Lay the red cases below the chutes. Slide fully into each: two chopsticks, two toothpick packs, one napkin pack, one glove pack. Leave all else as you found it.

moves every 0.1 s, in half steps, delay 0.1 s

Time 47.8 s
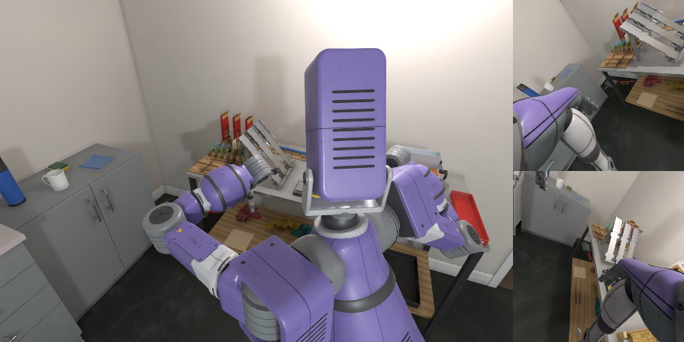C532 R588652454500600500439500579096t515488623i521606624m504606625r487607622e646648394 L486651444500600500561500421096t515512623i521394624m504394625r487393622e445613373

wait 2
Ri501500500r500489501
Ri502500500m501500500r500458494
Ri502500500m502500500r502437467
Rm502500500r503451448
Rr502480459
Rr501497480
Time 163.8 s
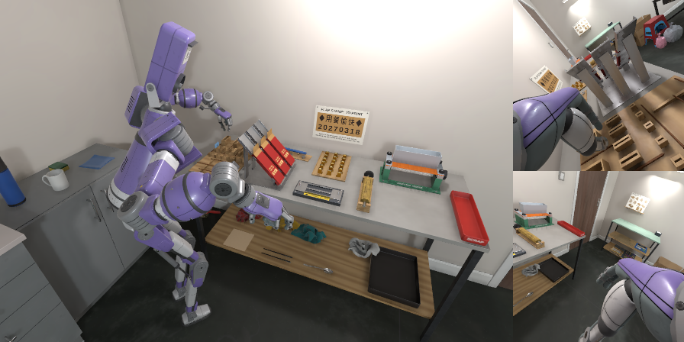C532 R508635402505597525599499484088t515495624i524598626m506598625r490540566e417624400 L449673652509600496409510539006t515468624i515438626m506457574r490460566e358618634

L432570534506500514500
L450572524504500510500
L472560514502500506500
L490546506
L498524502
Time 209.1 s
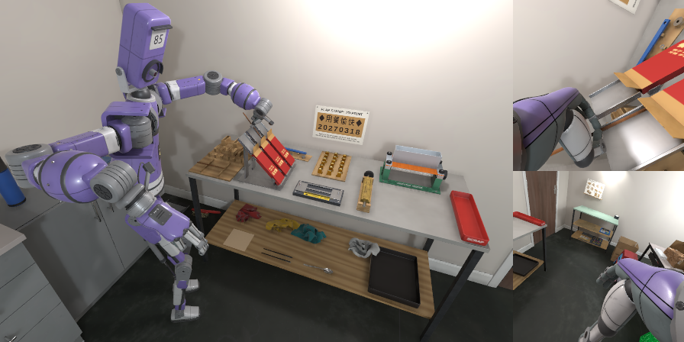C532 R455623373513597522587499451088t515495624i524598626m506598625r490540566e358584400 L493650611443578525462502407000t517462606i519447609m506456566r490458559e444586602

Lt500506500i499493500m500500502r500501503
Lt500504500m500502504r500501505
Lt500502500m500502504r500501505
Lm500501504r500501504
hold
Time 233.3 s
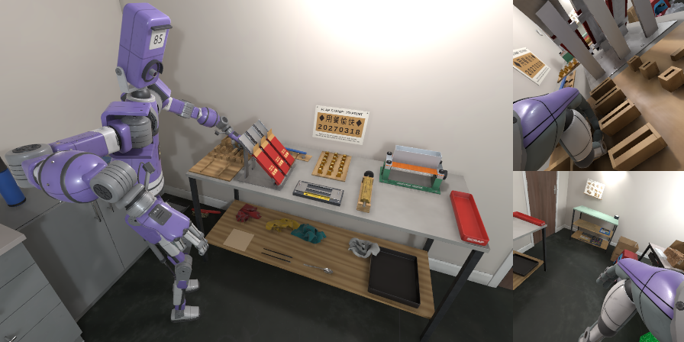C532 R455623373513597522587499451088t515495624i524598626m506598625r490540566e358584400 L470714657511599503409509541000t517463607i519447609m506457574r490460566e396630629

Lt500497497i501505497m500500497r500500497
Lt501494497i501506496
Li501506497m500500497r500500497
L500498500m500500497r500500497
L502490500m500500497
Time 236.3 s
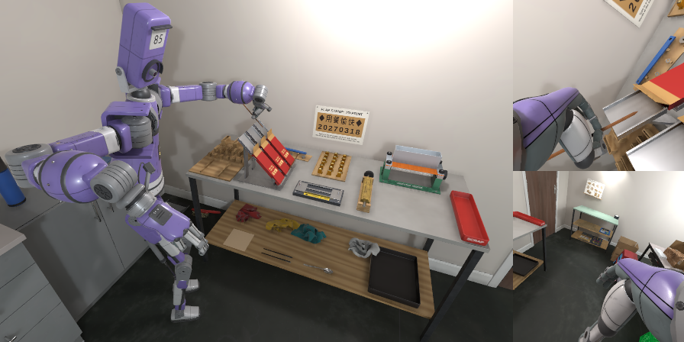C532 R455623372513597522587500451088t515495624i524598626m506598625r490540566e358584400 L495643623451585520457497410000t518463606i519449608m507455563r490457556e436600613

L500504500500500500500
hold
hold
L506512498502500506500
L514532496506500514500
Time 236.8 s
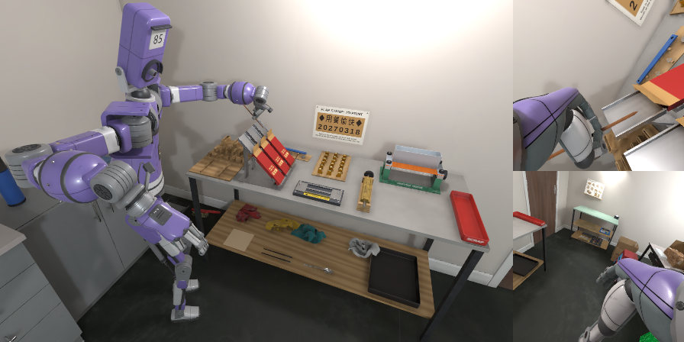C532 R455623373513597522587500451088t515495624i524598626m506598625r490540566e358584400 L496643623451585520457497410000t518463606i519449608m507455563r490457556e436600612

L522544494508500518500
L526542492506500516500
L524538490506502512500
L522530490504502506500
L516522492502500504500
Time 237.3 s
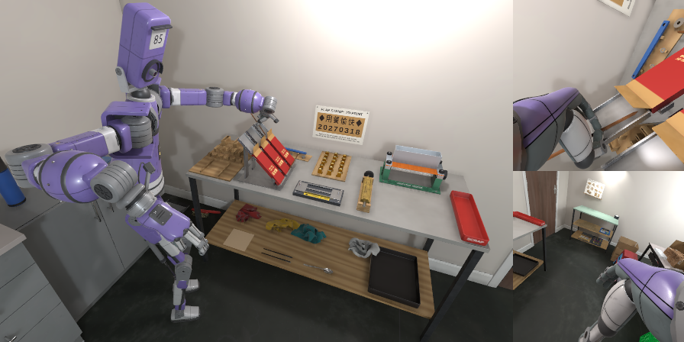C532 R455623373513597522587500451088t515495624i524598626m506598625r490540566e358584400 L500652621441577524458496409000t518463606i519449608m507455563r490457556e445604598

L508510496502500502500
hold
hold
hold
Lt500497499i501503498
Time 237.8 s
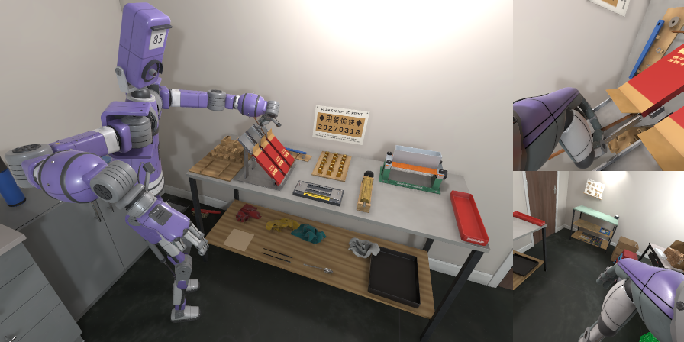C532 R455623373513597522587499451088t515495624i524598626m506598625r490540566e358584400 L503655620439575526458497409000t518463606i519449608m507455563r490457556e448606592

Lt500501500i500500501
Li500499500
Lt500502500i499498500
Lt500503500i499497500
Lt500506501i499491500m500501503r500501503
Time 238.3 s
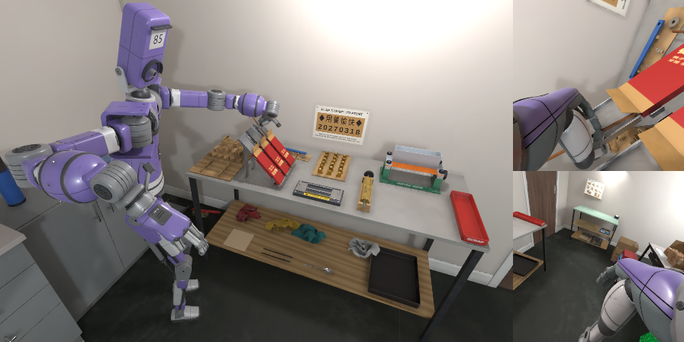C532 R455623373513597522587499451088t515495624i524598626m506598625r490540566e358584400 L503655620439575526458497409000t518465606i519448608m507454563r490457556e448606592

Li499491500r500501505
Lt500501500m500502507r500501505
Lt500498500m499501508r500501505
Lm499500507r500501505
Lm500500502r500501504
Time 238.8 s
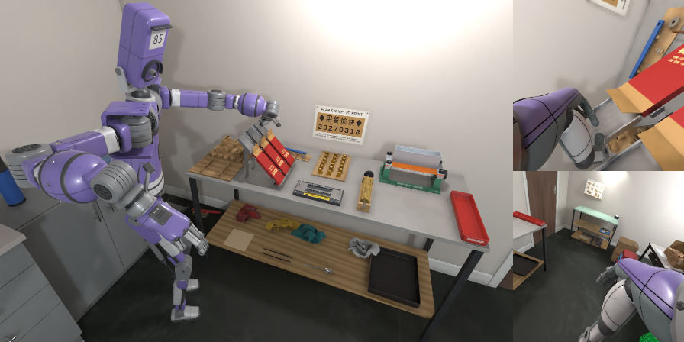C532 R455623373513597522587499451088t515495624i524598626m506598625r490540566e358584400 L503655620439575526458497409006t518469606i518438608m507457570r490459562e448606592

Lm500500502
hold
hold
L494480502t500501500
L484460508498502498500
L468454518494510496500
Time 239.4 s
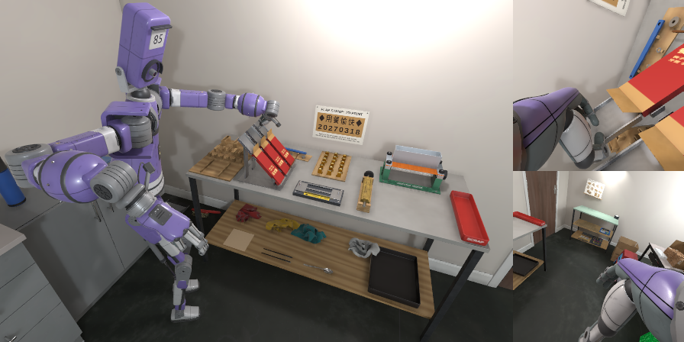C532 R455623373513597522587500451088t515495624i524598626m506598625r490540566e358584400 L503655620439575526458496409005t518468607i518438608m506457574r490460566e447605593

L452458526490518494500
L438468534484526490500e414482618
L426480540478534486500
L414490546474538484500
L406492552472544482500
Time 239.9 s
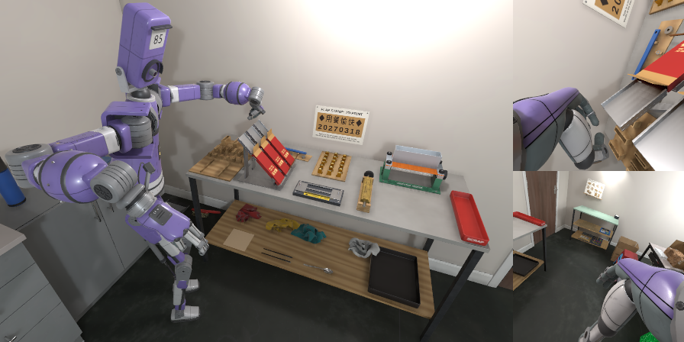C532 R455623373513597522587500452088t515495624i524598626m506598625r490540566e358584400 L489644628451583528440492421006t518468607i518438608m506457574r490460566e427601622

L398490558470548482500
L394490560468550480500
L394490558468550480500
L394490558468550480500
L400490558470548480500
